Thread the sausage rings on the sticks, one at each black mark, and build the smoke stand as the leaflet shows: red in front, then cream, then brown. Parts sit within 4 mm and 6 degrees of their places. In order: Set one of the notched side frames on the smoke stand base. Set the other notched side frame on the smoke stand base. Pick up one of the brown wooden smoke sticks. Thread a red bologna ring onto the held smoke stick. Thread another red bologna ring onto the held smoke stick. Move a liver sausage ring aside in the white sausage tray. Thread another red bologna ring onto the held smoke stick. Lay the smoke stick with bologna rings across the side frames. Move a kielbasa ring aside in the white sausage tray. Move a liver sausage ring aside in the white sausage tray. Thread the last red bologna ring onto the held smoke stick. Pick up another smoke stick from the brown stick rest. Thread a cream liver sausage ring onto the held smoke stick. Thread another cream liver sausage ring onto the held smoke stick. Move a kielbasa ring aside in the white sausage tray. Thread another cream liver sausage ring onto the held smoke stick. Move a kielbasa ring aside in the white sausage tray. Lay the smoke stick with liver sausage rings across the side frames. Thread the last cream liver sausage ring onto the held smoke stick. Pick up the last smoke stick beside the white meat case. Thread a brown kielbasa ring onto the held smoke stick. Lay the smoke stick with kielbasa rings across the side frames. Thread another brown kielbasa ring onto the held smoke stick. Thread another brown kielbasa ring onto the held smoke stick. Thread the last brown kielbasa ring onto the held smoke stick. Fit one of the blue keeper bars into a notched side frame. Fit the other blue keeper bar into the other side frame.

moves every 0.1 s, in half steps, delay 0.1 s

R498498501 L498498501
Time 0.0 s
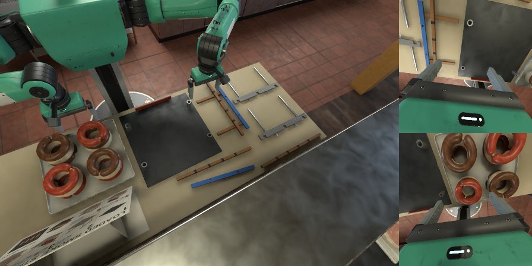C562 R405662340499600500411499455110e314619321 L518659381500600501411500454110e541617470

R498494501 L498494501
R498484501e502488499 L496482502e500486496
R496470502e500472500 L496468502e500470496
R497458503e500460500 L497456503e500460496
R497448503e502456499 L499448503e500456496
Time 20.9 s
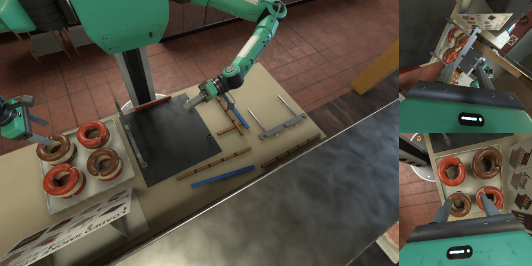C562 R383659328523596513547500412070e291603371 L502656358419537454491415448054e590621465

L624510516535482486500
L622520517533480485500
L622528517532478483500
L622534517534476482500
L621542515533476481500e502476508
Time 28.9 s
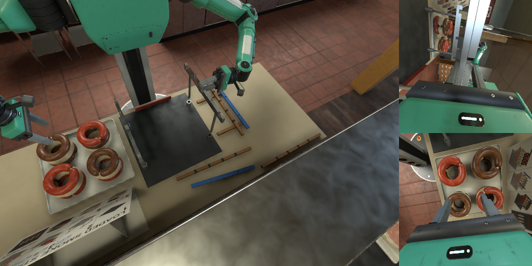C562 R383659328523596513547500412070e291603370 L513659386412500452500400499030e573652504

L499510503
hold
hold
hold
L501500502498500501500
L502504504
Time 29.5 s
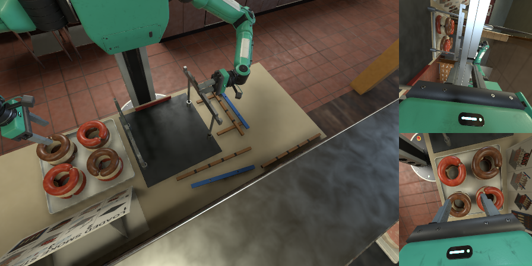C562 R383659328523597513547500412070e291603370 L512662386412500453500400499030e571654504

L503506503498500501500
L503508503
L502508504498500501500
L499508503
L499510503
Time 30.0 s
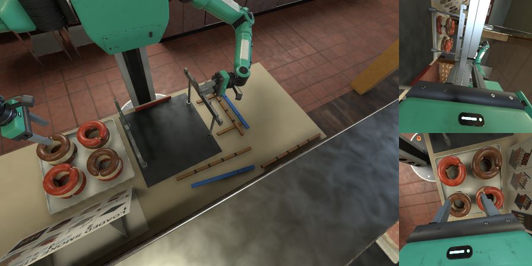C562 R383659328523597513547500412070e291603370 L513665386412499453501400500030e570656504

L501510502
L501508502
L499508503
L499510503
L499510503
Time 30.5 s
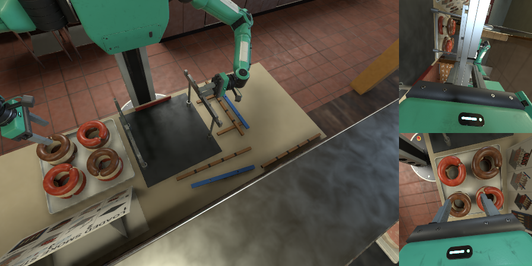C562 R383659328523597513547500412070e291603370 L513668386412499453501400500030e569657504

L501508502
L501508502
L499508503
L499508503
L499510503
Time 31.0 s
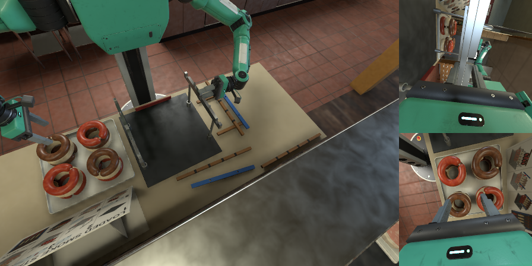C562 R383659328523597513547500412070e291603370 L513671386412499453501400500030e568659504

L498510501
L500508500
L501508502
L499506503
L499502503
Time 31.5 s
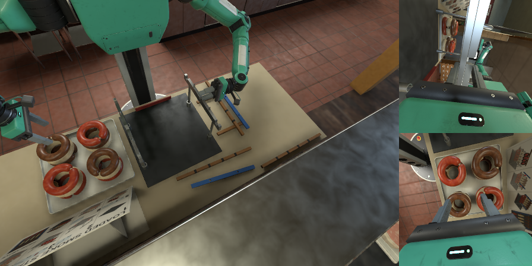C562 R383659328523597513547500412070e291603370 L513674386412499453501400500030e567660504

hold
hold
L501498502
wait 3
L499498503500500500520
hold
hold
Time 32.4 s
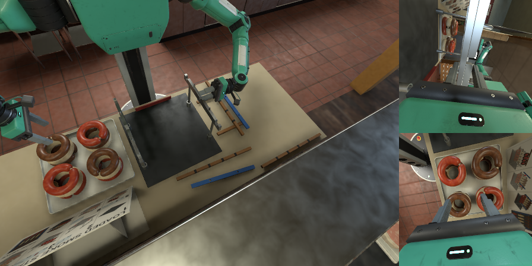C562 R383659328523596513547500412070e291603370 L513674386412499453501400500050e567660504

hold
L504498505
L521496512497500499500
L532484516495504498476
L523452507488510499500
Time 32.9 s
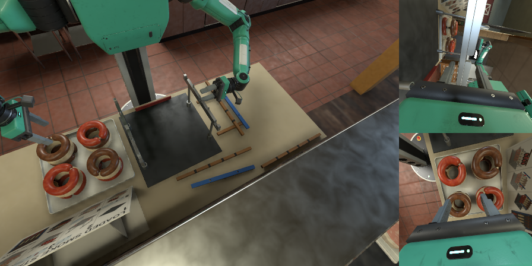C562 R383659328523596513547500412070e291603370 L517672388411498454501400502039e568658505

L507418492482514499500
L491394480477518497500e519500450
L481382473475520498500e519504432
L479378472473522499500e515510418
L480380472472522497500
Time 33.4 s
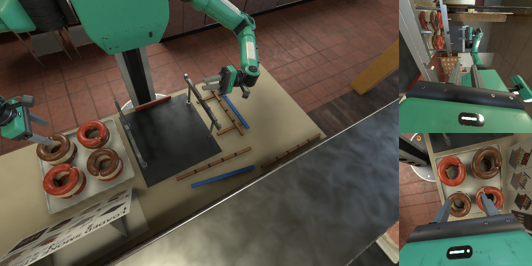C562 R383659328523597513547500412070e291603370 L516648383405493469501402520026e572658495

L481382469472522495500
L482390464470526492500
L487410453468532482500
L493444442467534471500e503466343
L503490435472534462500e498452356
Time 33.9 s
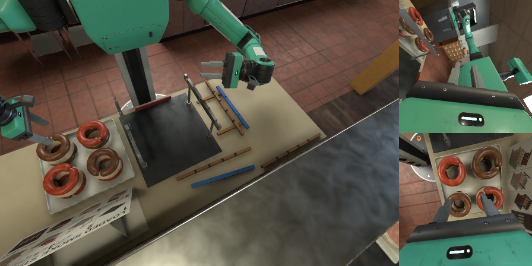C562 R383659328523597513547500412070e291603370 L512620372400499496499412547026e574659463

L512534435475532454500
L520570438477528449500
L525594440479524448500
L531608442482520447500e493454437
L534616445485518448500e504440450
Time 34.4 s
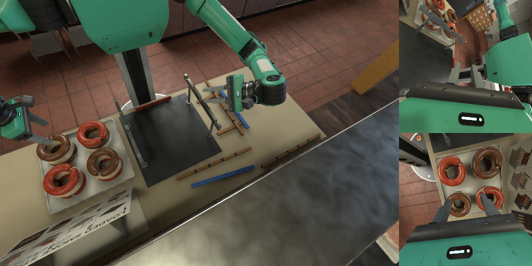C562 R383659328523597513547500412070e291603371 L516636354412542519480429567026e571647431

L536620448486516449500e502444457
L537622450486514449500e492464458
L538622449486514449500e480482456
L538622448486514451500e470492454
L538620448486514451500e467496456
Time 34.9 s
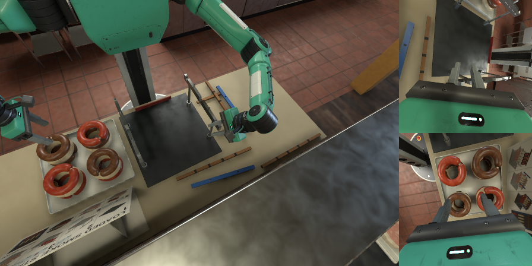C562 R383659328523596513547500412070e291603371 L526668339444579524464451579026e569636419

L537618450485514452500e465502457
L537616450485514454500e461508458
L533612456487514457500e460512461
L524600471489510467500
L515584484492506477500
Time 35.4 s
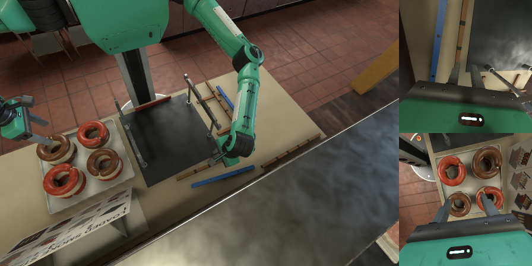C562 R383659328523596513547500412070e291603371 L535698325484597520460475588026e560636407

L505564498494504487500
L502542504
L500522504
hold
L499500503
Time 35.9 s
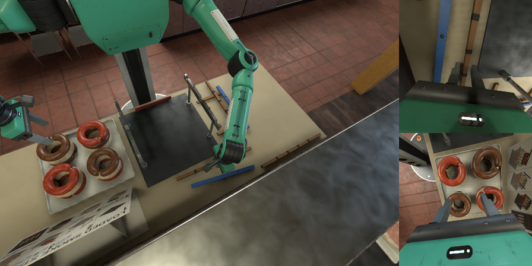C562 R383659328523596513547500412070e291603371 L536711324492598518460480590026e555641405

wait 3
L502498504
hold
L502498504
hold
hold
L500514509499498498500
L500530513
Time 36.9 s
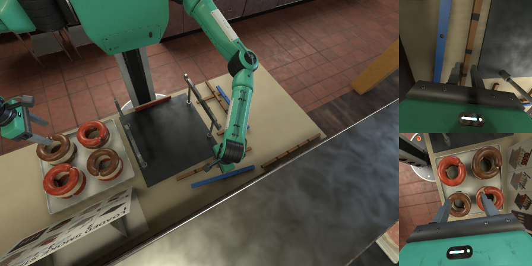C562 R383659328523596513547500412070e291603371 L537711324492598517460481590026e556641406

L500534513
L500530509500498500500
L498518505
hold
hold
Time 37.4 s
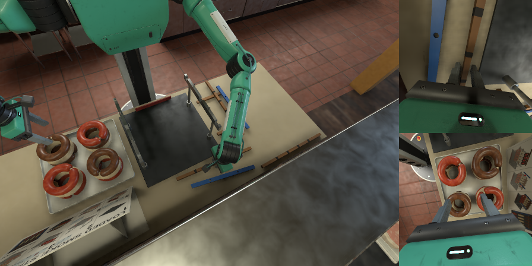C562 R383659328523596513547500412070e291603371 L536718326493598517458481589026e555644407

L500502504500500500474
hold
hold
hold
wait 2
R511512506503504507480 L499482503
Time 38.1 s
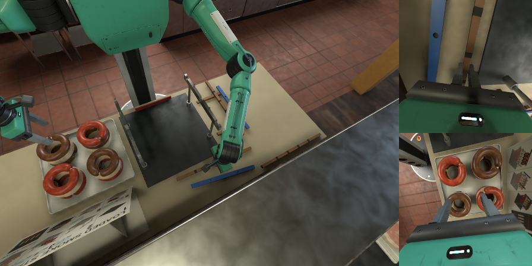C562 R383659328523596513547500412070e291603371 L536718326493598517458482589013e555645407

R524528509508508514500 L499460503
R541546512514514522500 L496434502500502500500e514468498
R551560516519518527500 L490414502500504500500e518460496
R557572520520520530500 L477400502498506501500e517460494
R554578522519520533500 L464394503497506499500e512462492
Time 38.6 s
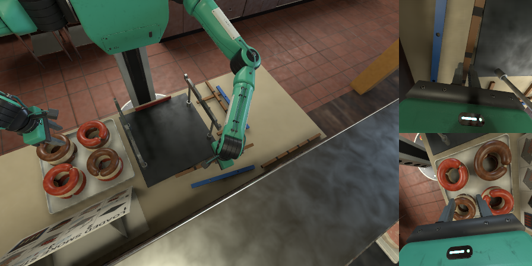C562 R391668330510597521537516409050e300603356 L535705326493598517459482590013e559639408

R543574522516516526500 L451394503496508500500e505462487
R531566523510512517500 L440398503496512500500
R514550520504508509500 L435400503496514500500
R505534515502504504500 L434402504496512500500
R502516508 L431406503495512498500
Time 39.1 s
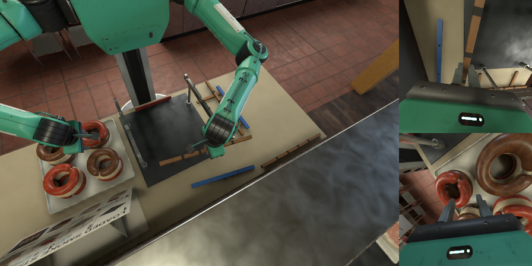C562 R401688335493594533519534408050e317609339 L521678326496599513468486594013e561629405

L428410502493514499500e482442466
L424414502493516499500e480434465
L421418501494516501500e473438464
L416422503494518501500e468430464
L416426503491516500500e464436466
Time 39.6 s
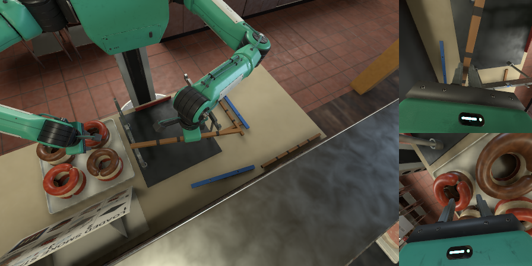C562 R401690336493594533519534408050e317610338 L501654326498600507481493598013e556614396

L422434503493514499500e462454469
L435446501493514499500
L452460500496510500500
L468474502497506499500
L486486504498504501500
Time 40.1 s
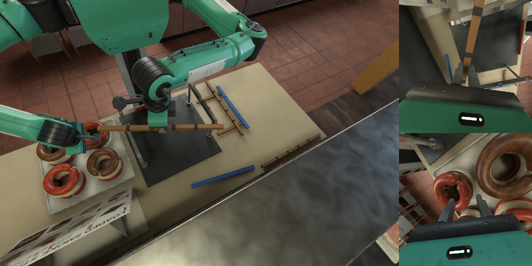C562 R401690336493594533519534408050e317610338 L481638325500600501494499600013e546602389

L497496503
hold
hold
hold
hold
R502498504
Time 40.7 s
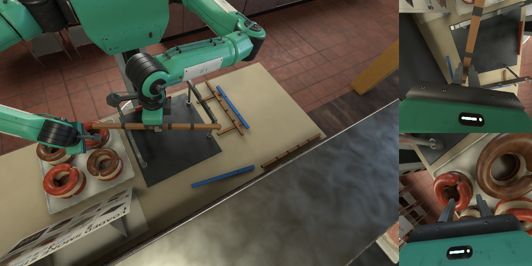C562 R401690336493594533519534408050e317610338 L479636325500600500496500600013e545601388

hold
hold
hold
R501512511
R500528520501500502500
R498534521
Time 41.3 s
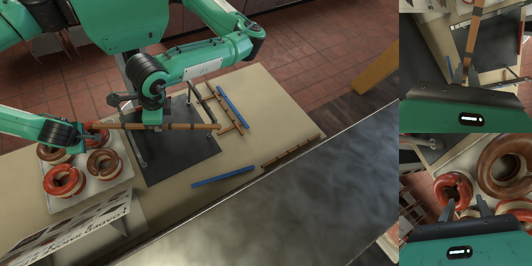C562 R401692337493594534519534408050e318612338 L479636325500600500496500600013e545601388

R499532516
R498530514
R497526512e505502496
R500514509e508498494
Re505504498
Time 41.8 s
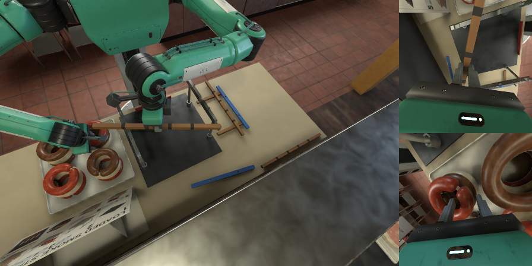C562 R400700341492594534519535408050e319613337 L479637325500600500496500600013e545601388

hold
R499498503500498500460
R501498502500498500460
R501498502500500500460
hold
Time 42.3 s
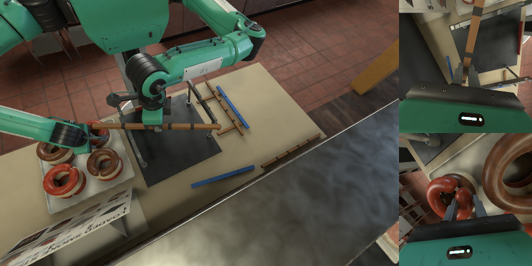C562 R400701341492594534519535408036e319614337 L479637325500600500496500600013e545601388

hold
hold
R502478504
R501454502499502498500
R502424495498508492500 L500496504
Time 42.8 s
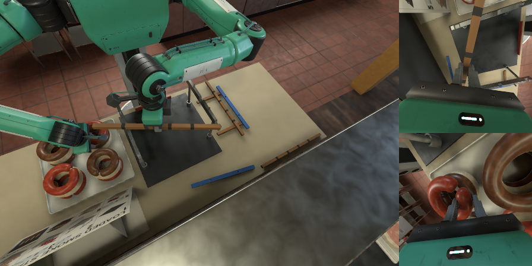C562 R401698341493594534519535408034e319613338 L479637325500600500496500600013e545601388

R503402488499516483500
R503388479498528472500
R504382470499536463500
R508382464500538456500
R513388461500536452500
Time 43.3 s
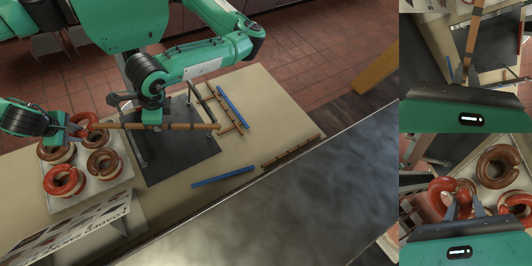C562 R401670334523593530505530405033e304606350 L479636325500600500496500600013e545601388

R523404459503530448500
R531422462505520443500
R537440465505510438500
R540452468505504438500
R544462471507500438500
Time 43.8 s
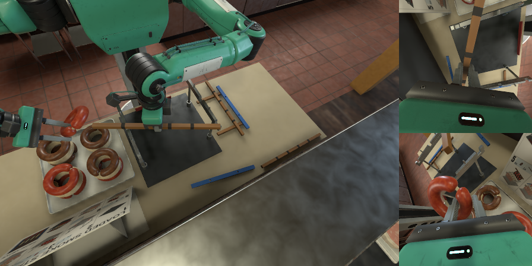C562 R409649324571566525502534406033e294603365 L479636325500600500496500600013e545601388

R543470474507496438500 L502498504
R544478476505494438500
R542482476503492439500
R538486478503492444500e540524444
R534488482502492451500
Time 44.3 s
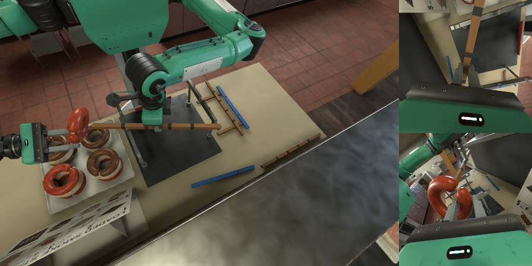C562 R421642315594510532528530409033e300608355 L479636325500600500496500600013e545601388

R525490488501494464500
R518494496503496477500
R509496500501498488500
hold
hold
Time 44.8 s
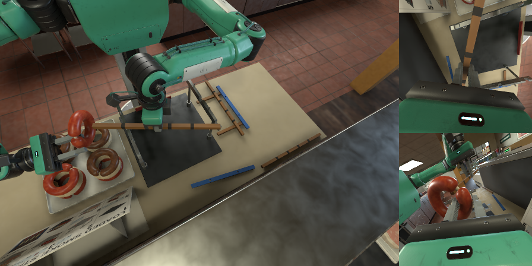C562 R425641313593492535536525410033e306612349 L479636325500600500496500600013e545601388

hold
R502496504
hold
hold
R502496505
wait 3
R517498508502498499500
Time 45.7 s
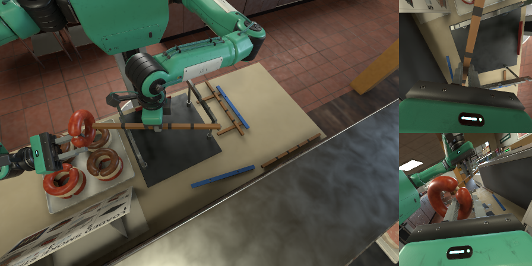C562 R425641313593492536536525410033e306612349 L479636325500600500496500600013e545601388

R535500510502496499500
R558500511
R574498508
R585498507
R587498507
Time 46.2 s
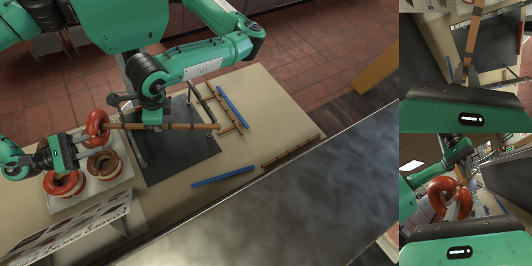C562 R439642315592491537538525411033e312614343 L479636325500600500496500600013e545601388

R582498506
R573498506e555512462
R557502505
R541506503
R528508505
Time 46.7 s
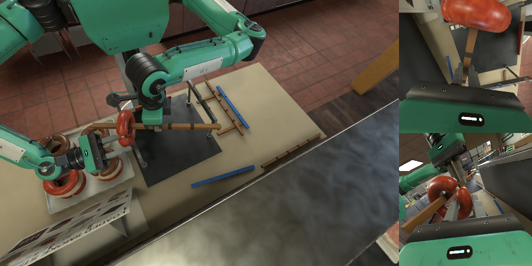C562 R458643316592491537538525411033e325618334 L479636325500600500496500600013e545601388

R522508505
R513504505
R506500504
hold
hold
hold
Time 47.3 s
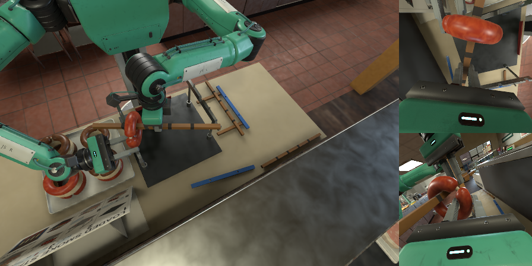C562 R462644316592491537538525411033e329621332 L479637325500600500495500600013e545601388

hold
R501498502
hold
R499498503
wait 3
R501498502499500498521
hold
hold
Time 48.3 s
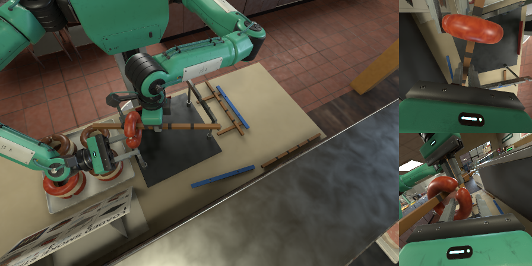C562 R462645316592491537538525411054e329621332 L479637325500600500496500600013e545601388

hold
R490498502
R471500498
R449504490500500504496
R434510486500502509500
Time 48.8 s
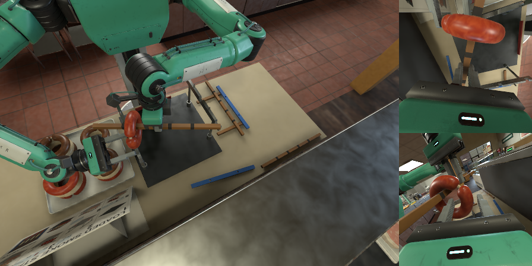C562 R458645315592491537538525411054e327620333 L479637325500600500496500600013e545601388

R419522482496506520500
R406538477493512538500
R396550470491514552500e466472527 L502496504498492501500e500494500
R389556469491516557500e446450546 L502496504498478501500e500478504
R384558467492520559500e451448547 L502496504501460502500e502474504
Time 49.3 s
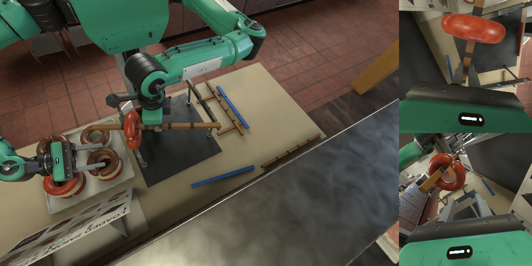C562 R433655307593523529522530407050e312612343 L479637325501600500491500600013e545600388

R382556468489518558500 L502496504501442502500
R382558468490516560500 L502496504499428503500
R379558467493518561500 L500496504499418503500
R379558465492518559500 L502496504501412502500e497496499
R377558466490516560500 L500496504501412502500
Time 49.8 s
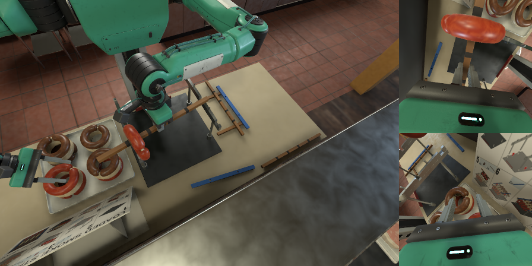C562 R400671298570570510489524404050e300603356 L479637325501600500433500574013e546597389

R389558469491516557500 L499494503499412503500
R414560476493514547500 L501496502499410503500
R446558483495508533500 L503498503499410503500e500494500
R478550490498504519500 L502496504498412501500
R497532497498502510500 L500494504498412501500
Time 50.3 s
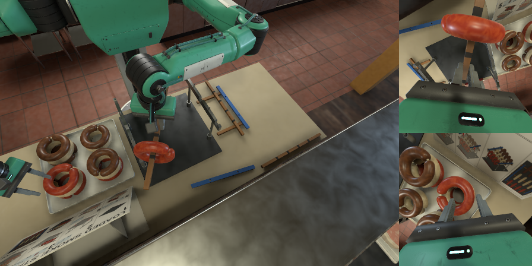C562 R377688290537593498471509405050e298604359 L480637325500600501400500498013e546596389

R501512502 L500496504498410501500
R502500504 L502496504498410501500
L502496504500412500500
L502496504501412502500e497496497
L502496504498410501500
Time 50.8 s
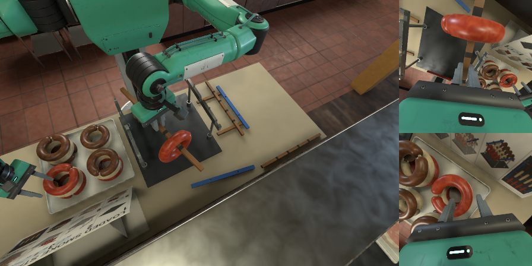C562 R377691290535594497470508405050e299604357 L480636325500600501435501424013e546596389

L502496504498416501500
L500498504500426500500e497494499
L502496504500440500500
L502494504500458500500
L502496504500476500500
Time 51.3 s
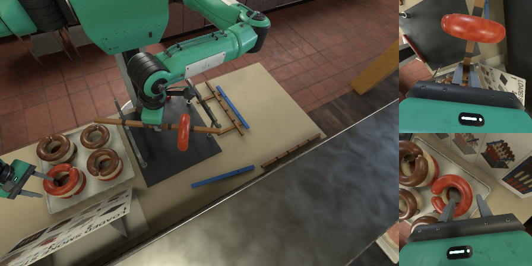C562 R377691290535594497470508405050e299604357 L480636325499600500499500400013e547595389

hold
hold
R507510501500496500500
R514524498500494500500
R516532497500496500500
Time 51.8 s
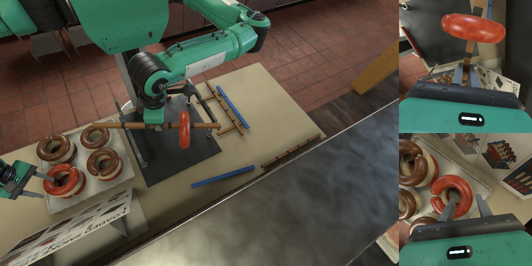C562 R378694289535594498473508404050e301604354 L480636326498600500506500400013e547595389

R513532500500498500500
R512526503
R510522502 L500496504
R505512502
hold
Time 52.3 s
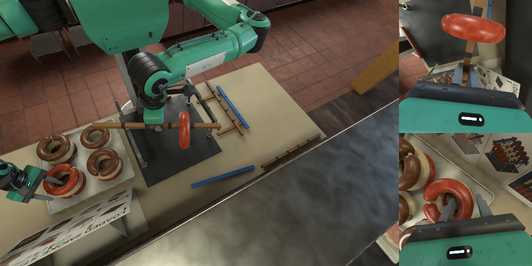C562 R381701289535594498474508404050e304605351 L480636325498600500506500400013e547595389

hold
R502496504498500501460
R502496504498500501460
R502498504500500500460
R501498502500500500490
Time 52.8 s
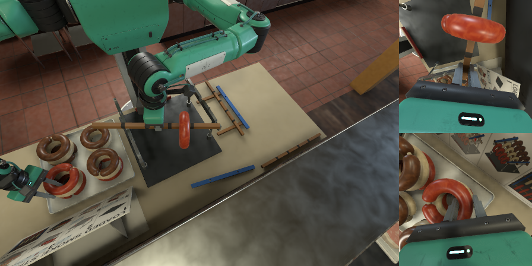C562 R381701289535594498474508404033e304605351 L480636325498600500506500400013e547595389

R501498502500500500490
R501498502500500500490
R501498502500500500490
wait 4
R502478504
R505454506500500496500
R521428512501500484500
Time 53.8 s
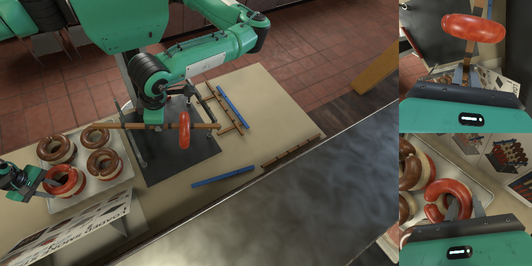C562 R381698289535594498474508404032e304605351 L480636325498600500506501400013e547595389

R535410519501498469500
R553414529501498453500
R564424534500498443500
R569428535500498438500
R569428535500498438500
